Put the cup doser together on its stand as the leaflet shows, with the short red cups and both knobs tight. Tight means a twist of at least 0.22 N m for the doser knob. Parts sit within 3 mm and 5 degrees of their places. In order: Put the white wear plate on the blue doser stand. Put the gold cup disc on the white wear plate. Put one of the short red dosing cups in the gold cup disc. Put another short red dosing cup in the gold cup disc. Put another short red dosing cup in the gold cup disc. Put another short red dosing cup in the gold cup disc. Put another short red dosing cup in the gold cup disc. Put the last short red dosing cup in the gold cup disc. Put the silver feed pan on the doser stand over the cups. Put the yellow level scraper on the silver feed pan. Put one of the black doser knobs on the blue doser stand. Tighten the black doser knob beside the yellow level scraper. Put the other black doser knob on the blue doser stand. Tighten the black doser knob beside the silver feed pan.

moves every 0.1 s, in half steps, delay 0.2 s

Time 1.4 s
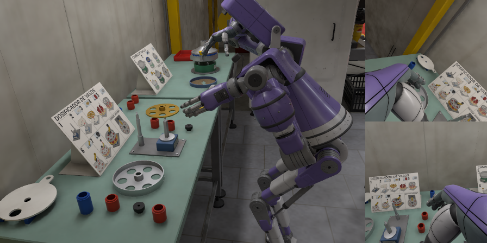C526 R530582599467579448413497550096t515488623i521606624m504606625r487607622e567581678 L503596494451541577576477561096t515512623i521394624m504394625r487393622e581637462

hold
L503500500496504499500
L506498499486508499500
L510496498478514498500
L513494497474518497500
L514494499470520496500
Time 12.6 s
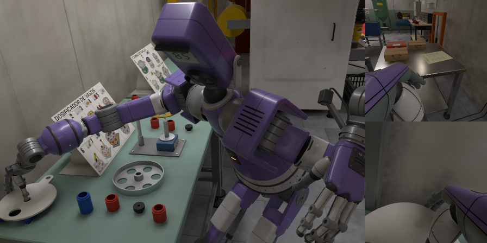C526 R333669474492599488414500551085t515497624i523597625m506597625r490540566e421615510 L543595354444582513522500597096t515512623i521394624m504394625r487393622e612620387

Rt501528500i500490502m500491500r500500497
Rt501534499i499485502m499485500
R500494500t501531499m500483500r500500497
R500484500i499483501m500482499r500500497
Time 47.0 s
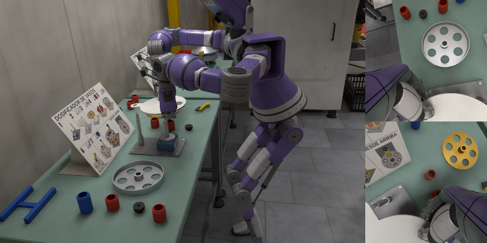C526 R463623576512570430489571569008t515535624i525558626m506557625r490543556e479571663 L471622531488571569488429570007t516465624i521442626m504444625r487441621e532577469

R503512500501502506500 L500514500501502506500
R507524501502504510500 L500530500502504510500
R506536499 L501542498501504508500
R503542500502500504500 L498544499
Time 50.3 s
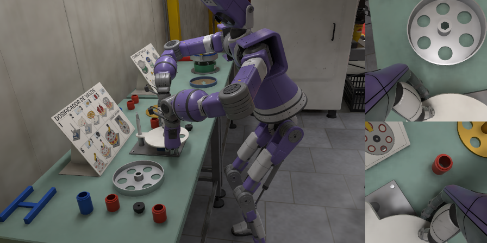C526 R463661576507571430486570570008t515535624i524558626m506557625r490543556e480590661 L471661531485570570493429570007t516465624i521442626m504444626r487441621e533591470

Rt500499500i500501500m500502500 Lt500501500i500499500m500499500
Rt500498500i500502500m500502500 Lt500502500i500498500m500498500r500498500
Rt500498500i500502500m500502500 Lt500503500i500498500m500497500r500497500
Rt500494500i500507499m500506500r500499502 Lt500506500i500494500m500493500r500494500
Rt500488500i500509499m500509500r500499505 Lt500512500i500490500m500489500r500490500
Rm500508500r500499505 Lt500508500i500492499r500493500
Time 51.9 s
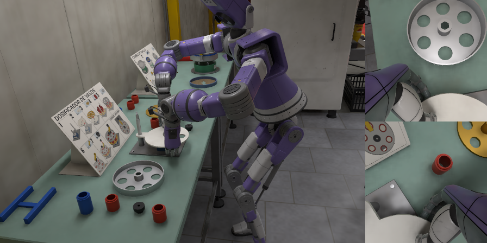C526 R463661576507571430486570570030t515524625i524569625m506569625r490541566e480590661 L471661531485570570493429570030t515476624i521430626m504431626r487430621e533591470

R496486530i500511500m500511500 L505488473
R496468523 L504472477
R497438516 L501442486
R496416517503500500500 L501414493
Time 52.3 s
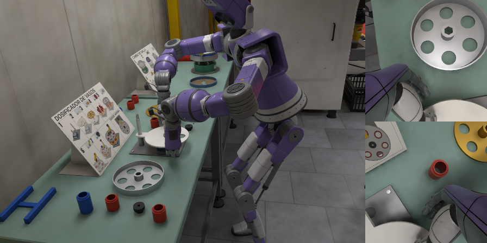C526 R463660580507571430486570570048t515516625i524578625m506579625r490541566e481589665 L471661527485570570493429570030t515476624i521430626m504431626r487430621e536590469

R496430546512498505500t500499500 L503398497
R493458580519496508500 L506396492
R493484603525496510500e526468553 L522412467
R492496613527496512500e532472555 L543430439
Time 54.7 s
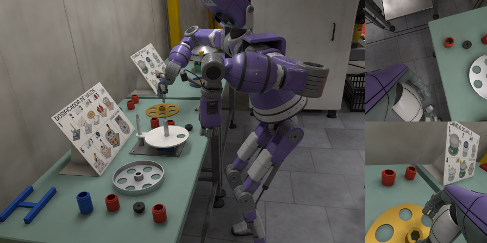C526 R456659663483598493464500593054t515513625i524581625m506581625r490541566e509580701 L506612476485570570493429570030t515476624i521430626m504431626r487430621e586576465

R497548497
R498542499
R497524500
R500508500
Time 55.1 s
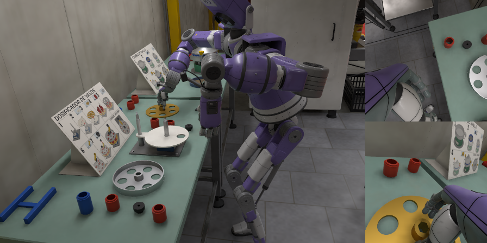C526 R455669663482598494464500593054t515513625i524581625m506581625r490541566e505584698 L506612476485570570493429570030t515476624i521430626m504431626r487430621e586576465

R500500500
hold
Rt500503500i500497500m500497500
Rt500505500i500495500m500495500
Ri500495500m500495500
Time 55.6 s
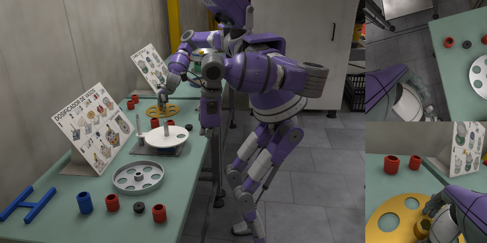C526 R455672663482598494464500593053t515513625i524581625m506581625r490541566e504585697 L506612476485570570493429570030t515476624i521430626m504431626r487430621e586576465

Rt500505500i500495500m500495500
Rt500504500i500495500m500495500
Rt500504500i500495500m500495500
Rt500505500i500495500m500495500
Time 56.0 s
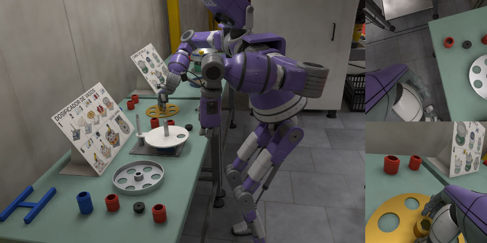C526 R455672663482598494464500593042t515518625i524575625m506575625r490541566e504585697 L506612476485570570493429570030t515476624i521430626m504431626r487430621e586576465

Rt500505500i500495500m500495500
Rt500505500i500495500m500495500
Rt500500499i500495500m500498500
Ri500495500m500501500
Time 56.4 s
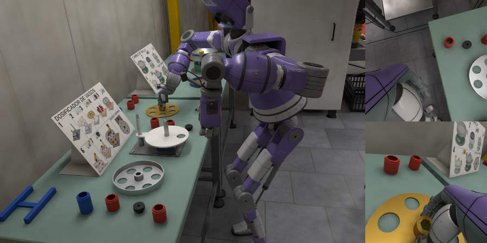C526 R455672663482598494464500593031t515523625i524568625m506569625r490541566e504585697 L506612476485570570493429570030t515476624i521430626m504431626r487430621e586576465

Rt500508498i500498499m500497498
Rt501521496i499493498m500491497r500500497
Rt502526493i498491497m500488496
R500498500t502523494i498490497r500500497
R499490502i498489496r500500497
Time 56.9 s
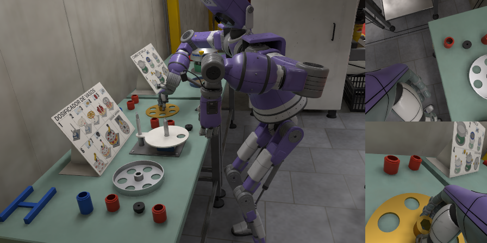C526 R455672663482598493464500593027t515525624i524566625m506568625r490541565e504585697 L506612476485570570493429570030t515476624i521430626m504431626r487430621e586576465

R500476500t502523493r500500497
R500448497t503526491i498487496m500488495r500500497
R500426490499498502500t504529490i498486496m499486495r500500497
R505420463500488500500t504531488i498485495m499485494
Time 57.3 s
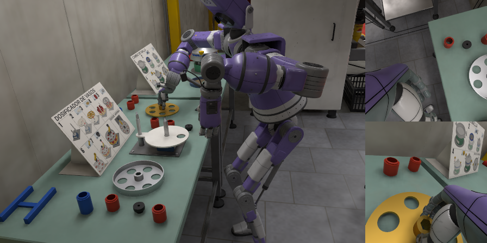C526 R455669663482598494464500593026t515526624i524566625m506567625r490541561e505584698 L506612476485570570493429570030t515476624i521430626m504431626r487430621e586576465

R509428430500478500500t504530489i498484495r500501497
R511442402500470500500e463476472
R513454394500466500500e452480458
R512458388500464500500r500501499e447480451
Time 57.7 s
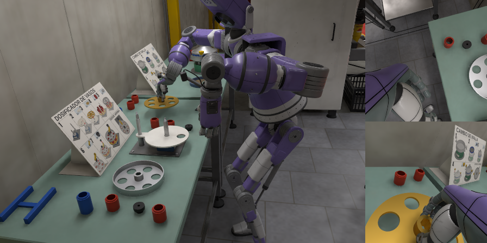C526 R456654653482598491455500589025t515527624i524566625m505567625r490541557e505580699 L506612476485570570493429570030t515476624i521430626m504431626r487430621e586576465

R514460389500464500500e446482443
R512458391500466500500
R512458391500466500500
R511458392500466500500
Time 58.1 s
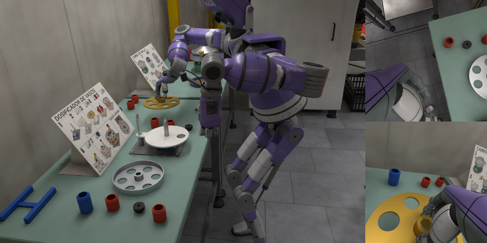C526 R459645630485598488434499575025t515527624i524566625m505567625r490542556e495575689 L506612476485570570493429570030t515476624i521430626m504431626r487430621e586576465

R512458391498464499500
R514458392498464499500e465472427
R514458392500466500500e467470424
R512458391500466500500e473472420
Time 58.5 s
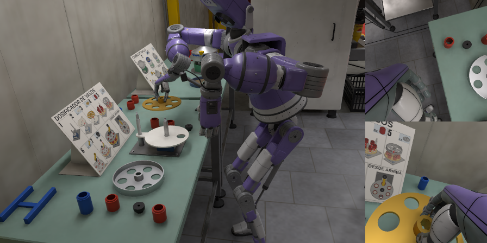C526 R462637607489598484417500556025t515527624i524566625m505567625r490542556e485572674 L506612476485570570493429570030t515476624i521430626m504431626r487430621e586576465

R514458389498464499500e479474425
R512458391498464499500e484476425
R512458391499466502500e486478429
R512458391499466502500e492478426
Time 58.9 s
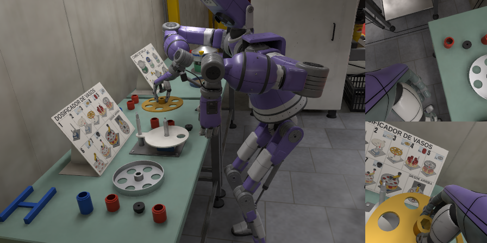C526 R464630587493598483407500537025t515527624i524566625m505567625r490542556e479566658 L506612476485570570493429570030t515476624i521430626m504431626r487430621e586575465

R513466394500464500500e496478429
R509488404500464500500
R507516423498466499500
R503538456497474500500
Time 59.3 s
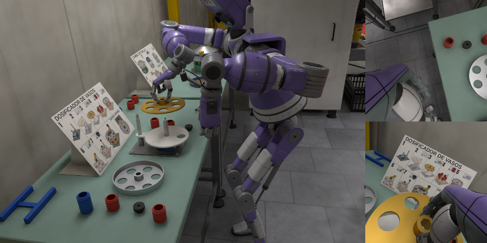C526 R467622564497598482401499512025t515527624i524566625m505567625r490542556e476561642 L506612476485570570493429570030t515476624i521430626m504431626r487430621e586576465

R501546486497484500500
R500532503
R500512503500498500500
hold
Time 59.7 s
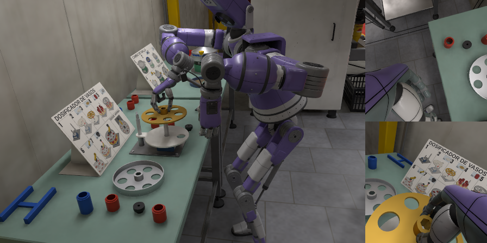C526 R468630553501598481400500493025t515527624i524566625m505567625r490542556e476566636 L506612476485570570493429570030t515476624i521430626m504431626r487430621e586575465

hold
R502516504502500501500
R503532505505498504500
R503534503
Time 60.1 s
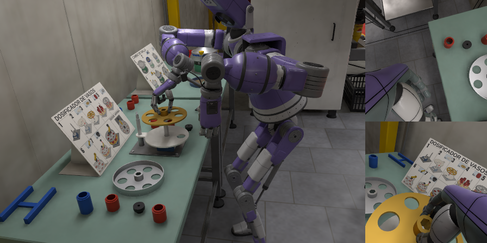C526 R468631554501598482400500492025t515527624i524566625m505567625r490542556e475567636 L506612476485570570493429570030t515476624i521430626m504431626r487430621e586575465

R502526501i497483494r500501500
R500530500
R500538500
R500548500
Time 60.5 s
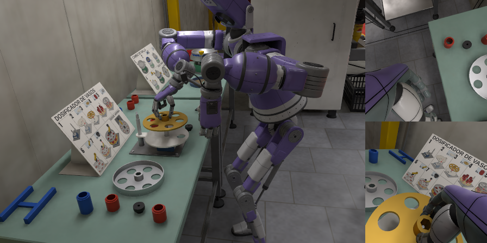C526 R468638554500599484400498491025t515527624i523566625m505567625r490543556e475570635 L506612476485570570493429570030t515476624i521430626m504431626r487430621e586575465

R500552500
R502552501
R502548501
R499536502
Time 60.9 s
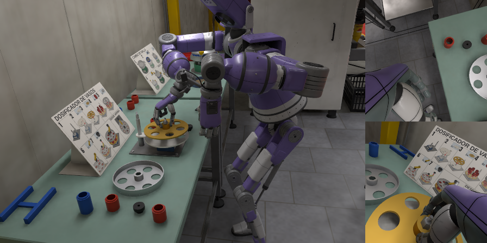C526 R468647554500599484400499491025t515527624i523566625m505567625r490543556e475576634 L506612476485570570493429570030t515476624i521430626m504431626r487430621e586575465

R499524502
R500508500
R502502501
hold
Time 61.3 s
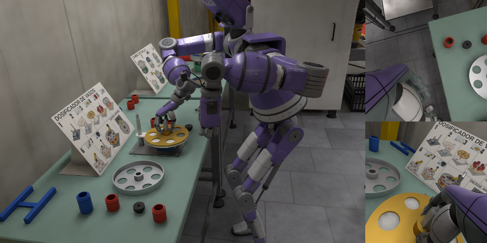C526 R468655554500599483400498491025t515526624i523566625m505567625r490543556e475582633 L506612476485570570493429570030t515476624i521430626m504431626r487430621e586575465

hold
R502504501t501515496i499491498m501493498
Rt499500500i500499500m500499500
Rt500499500i500501500m500501500
Rt500498500i500501500m500502500
Rt500498500i500502500m500502500
Rt500498500i500502500m500503500
Rt500492500i500509500m500510500r500498504
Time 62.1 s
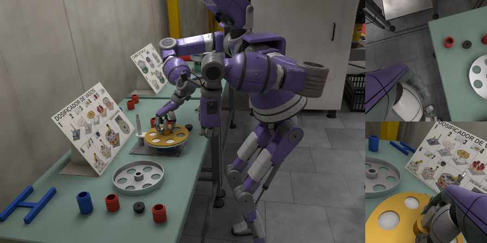C526 R468656554500599484400498491029t515524624i523569626m505568625r490543556e475582633 L506612476485570570493429570030t515476624i521430626m504431626r487430621e586575465

Rm501512500r500499505
Ri500505500m501511500r500499505
Rm501507500r500499505
Rm501504500r500499504
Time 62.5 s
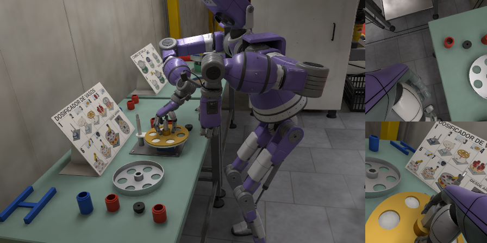C526 R468656554500599484400498491043t515518624i523576626m505577625r490542559e475582633 L506612476485570570493429570030t515476624i521430626m504431626r487430621e586575465

Rm501499500r500499504
Rm500496500
Rm500494500
R500498500
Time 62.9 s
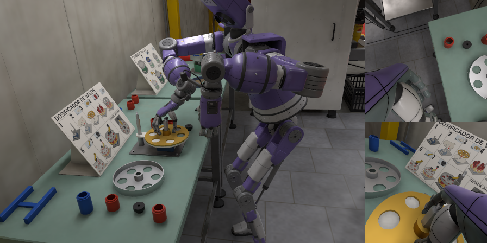C526 R468656554500599484400498491049t515516624i523577626m507583625r490541565e475582633 L506612476485570570493429570030t515476624i521430626m504431626r487430621e586575465

hold
R500496500
hold
hold
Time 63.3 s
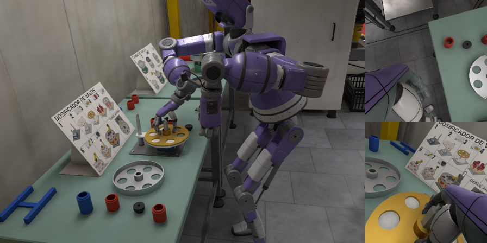C526 R468656554500599484400498491047t515516624i523577626m507577625r490541566e475582633 L506612476485570570493429570030t515476624i521430626m504431626r487430621e586575465

hold
Lt500501500i500498500
Lt499508502i501490502m500494501r500505498
Lt499521502i502478502m501482502r501518487
Lt500530500i502470499m502471501r502529467
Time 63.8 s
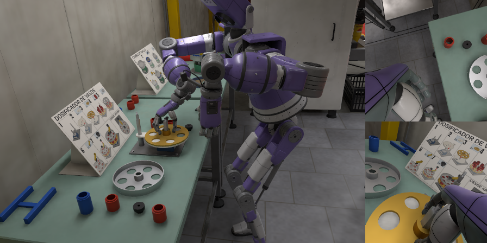C526 R468655554500599484400498491047t515516624i523577626m507577625r490541566e475582633 L506612476485570570493429570031t515476624i521429626m504430626r487430621e586575465

Lt501528497m502470498r502523456
Li501486497r502511464
Lr501500481
Lt500502499r501501493
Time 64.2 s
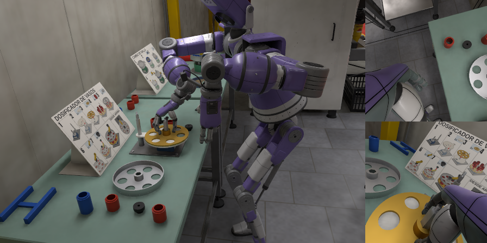C526 R468655554500599484400498491047t515516624i523577626m507577625r490541566e475582633 L506612476485570570493429570094t515508624i523398626m506399626r489460581e586575465

Lr500500495
R500482500 L488504498497498500500t500495501i500506500m500506500
R500452500 L467514493490496502500t499490501i500511500m500512500
R498422499 L441524487482492503500t499485501i500512500m500513500
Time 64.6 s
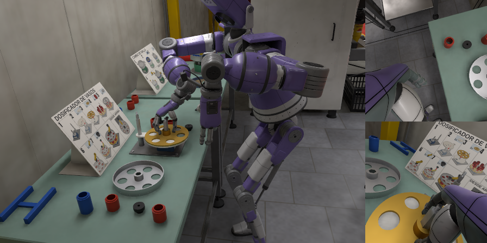C526 R468655554500599484400498491047t515516624i523577626m507577625r490541566e475582633 L506612476485570570493429570096t516512623i524396625m506394625r490461567e586575465

R498406499 L419532482475490502500t500486500i500512500m500512500
R500398500 L406536479472488503500t500487500i500506500m500512500
R500396500e508430509 L400540480471486504500t500493500i500506500m500505500
R500390500503500500500 L399542478469484506500t500495500i500505500m500505500
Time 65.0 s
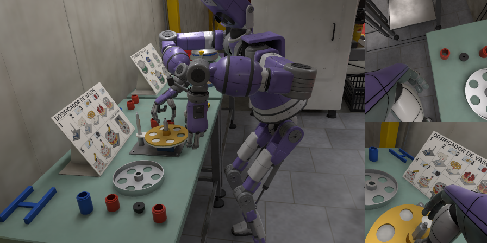C526 R468641554499599483400498491047t515516624i523577626m507577625r490541566e475573635 L495617473481577561491437577073t515497624i523409625m506408625r490460566e577575463

R500386500 L399542478469486506500t500495500i500502500m500501500
R500384500503500500500 L399540478469486506500t500491500i500503500m500503500r500499498
R500386503 L400540480468486507500t500499500i500501500m500501500r500499500e406512516
R502392520503500500500 L400542480466486506500t500503500m500501500e403512523
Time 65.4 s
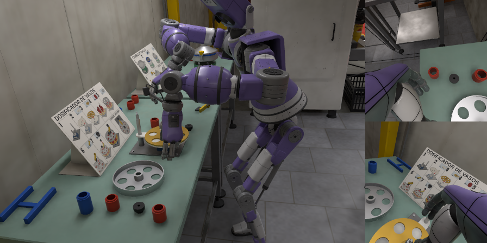C526 R468615554500599484400498492047t515516624i523577626m507577625r490541566e477558637 L471627467473588539484456588057t515488624i523416625m506415625r490460566e557578463

R506400544504498501500 L397540480466484506500m500501500r500500501e397516534
R508416569506498499500 L396542481469484506500e393524544
R510438591 L394544480468486507500e396524554
R513464607504500498500 L403552479468486504500e398528564
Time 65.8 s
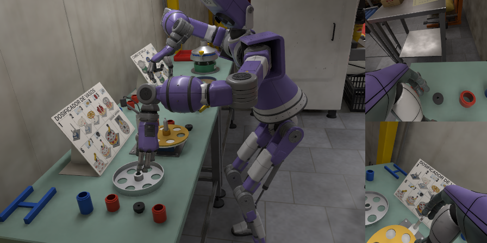C526 R469593560499599487400498491047t515516624i523577626m507577625r490541566e481547642 L449635462467593516476475594056t515488624i523417625m506417625r490459566e537581468

R515476614506500499500 L412556481468486504500
R515480614506498499500 L436558489472488505500
R514480615506498499500 L467558493481492505500
R515482614506500499500e556518608 L493542496489494504500
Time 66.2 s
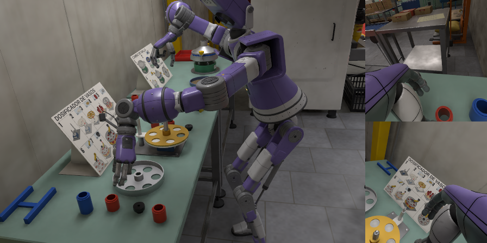C526 R472585582499599490400498490047t515516624i523577626m507577625r490541566e487544662 L430646458464593493467494594057t515489624i523417625m506417625r490459566e516587481

R515482614506500499500e565522603 L501522498
R515482614506500499500e570530597
R515482616506500499500e577538592
R515482616506498499500e582544583
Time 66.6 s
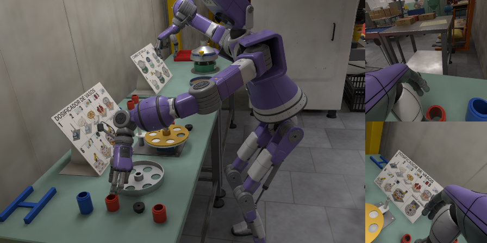C526 R475581606499600492401498489047t515516624i523577626m507577625r490541566e498548684 L428653457462592486464500593057t515489624i523417625m506417625r490459566e510592487

R515482616507498498500e585548576 L500500500
R515482614e585548563
R515482614504500498500
R515480611506500499500
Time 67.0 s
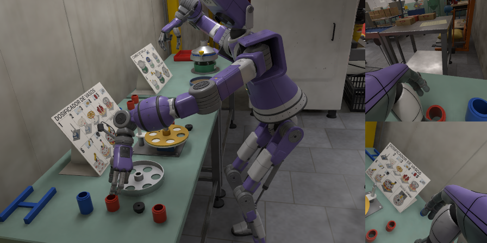C526 R479577630500600496401499488047t515516624i523577626m507577625r490541566e515557702 L428654457462591486464500593057t515489624i523417625m506417625r490459566e510592487

R513482612506500499500
R512484598506500499500
R509486580
R506490552
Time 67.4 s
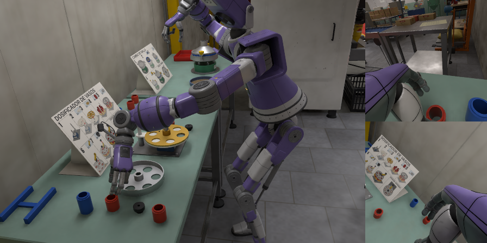C526 R482573653500600498401499488047t515516624i523577626m507577625r490541566e532567711 L428653457462591486464500593057t515489624i523417625m506417625r490459566e510592487

R502496523503500500500
hold
hold
L496520499
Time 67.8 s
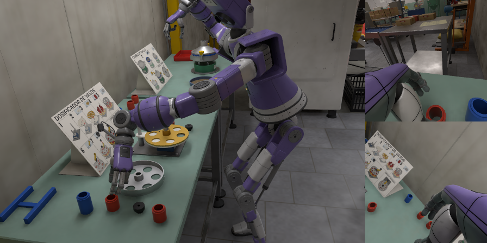C526 R483572662500600500401500488047t515516624i523577626m507577625r490541566e539572713 L428653457462591486464500593057t515489624i523417625m506417625r490459566e510592487

L493538496
L491552495
L491550495
L493548496
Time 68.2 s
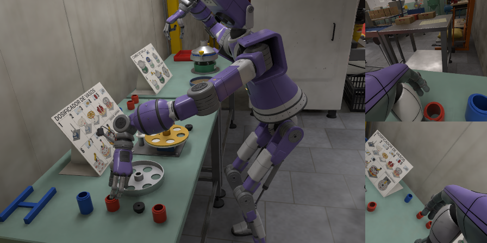C526 R483572662500600500401500488047t515516624i523577626m507577625r490541566e539571713 L427659456462592486464500593057t515489624i523417625m506417625r490459566e509594489

L493538496497502500500
L494524498
hold
L500500500
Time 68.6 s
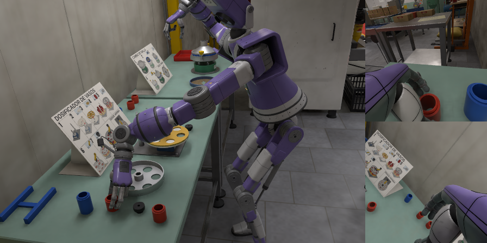C526 R483572662500600500401500488047t515516624i523577626m507577625r490541566e539571713 L425668456462591485465500594057t515489624i523417625m506417625r490459566e505600495

hold
Lt500497500i500503500m500503500
Lt500495500i500505500m500505500
Lt500495500
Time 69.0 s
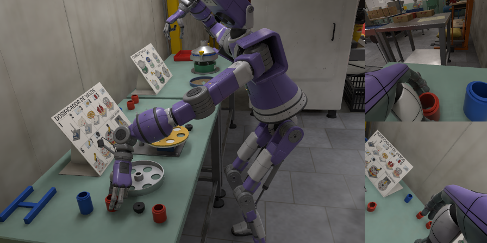C526 R483572662500600500401500488047t515516624i523577626m507577625r490541566e539571713 L425668456462591485465501594056t515489624i523417625m506417625r490459566e505600496

Lt500495500i500505500m500505500
Lt500496500i500505500m500505500
Lt500496500i500505500m500505500
Lt500496500i500505500m500505500
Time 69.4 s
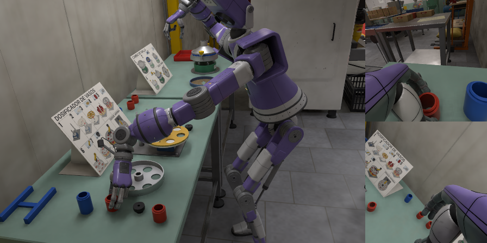C526 R483572662500600500401500488047t515516624i523577626m507577625r490541566e539571713 L425668456462591485465501594045t515483624i523423625m506423625r490459566e505600496

Lt500501500i500505500m501500500
Lt500497500i500501500m500501500
Lt501491499i500502499m500503499r500500498
L500496500t501486498i500503499m500505498r500500497
L500468500t501488498
